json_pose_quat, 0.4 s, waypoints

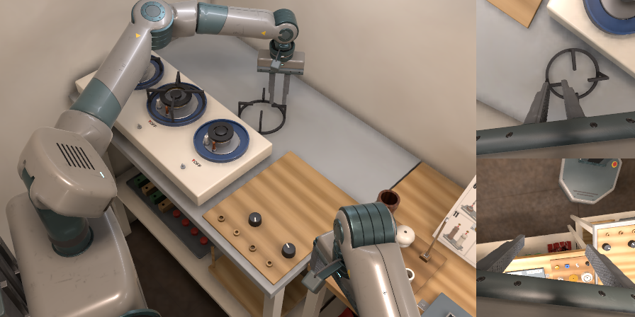R 432 -262 274, 0 0 -100, 0 100 0, 128. L 708 424 88, 0 0 -100, -84 54 0, 25. Base. Camera 108 -522 1135, 28 58 -77, 90 -44 0
{"right": {"position": [0.432, -0.262, 0.274], "rotation": [0.001, 0.000, -1.000, 0.000], "gripper": 0.128}, "left": {"position": [0.708, 0.424, 0.088], "rotation": [0.000, 0.482, -0.876, 0.001], "gripper": 0.025}, "base": [0.000, 0.000, 0.000]}

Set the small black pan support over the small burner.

{"right": {"position": [0.432, -0.261, 0.274], "rotation": [0.002, 0.000, -1.000, 0.000]}, "left": {"position": [0.650, 0.420, 0.088]}}
